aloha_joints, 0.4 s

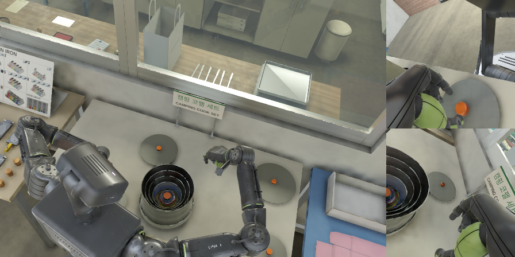R joints 91 48 -84 87 113 -67 -40, 520 -168 252, 0 0 -100, 25 97 0, 36, tips 15 11 124, 15 82 125, 6 43 74, -10 40 66, -21 39 59. L joints 63 63 -98 127 94 -50 -62, 236 150 46, -1 -1 -100, 42 91 -1, 24, tips 15 -20 124, 15 -74 126, 6 -43 74, -10 -40 66, -21 -39 60. Torso joints 454. Base. Camera -200 -408 1441, 56 27 -78, 55 -83 9
[1.099, 1.105, -1.712, 2.222, 1.648, -0.875, -1.089, 0.25, 0.015, -0.020, 0.124, 0.015, -0.074, 0.126, 0.006, -0.043, 0.074, -0.010, -0.040, 0.066, -0.021, -0.039, 0.060, 1.581, 0.835, -1.473, 1.514, 1.976, -1.162, -0.701, 0.37, 0.015, 0.011, 0.124, 0.015, 0.082, 0.125, 0.006, 0.043, 0.074, -0.010, 0.040, 0.066, -0.021, 0.039, 0.059, 0.454, 0.000, 0.000, 0.000]

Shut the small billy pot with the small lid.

[1.063, 1.096, -1.726, 2.186, 1.618, -0.850, -1.118, 0.24, 0.015, -0.020, 0.124, 0.015, -0.074, 0.125, 0.006, -0.043, 0.075, -0.010, -0.040, 0.066, -0.020, -0.039, 0.059, 1.581, 0.835, -1.472, 1.514, 1.976, -1.162, -0.701, 0.38, 0.015, 0.012, 0.124, 0.015, 0.082, 0.125, 0.006, 0.043, 0.074, -0.010, 0.040, 0.066, -0.021, 0.039, 0.059, 0.454, 0.000, 0.000, 0.000]
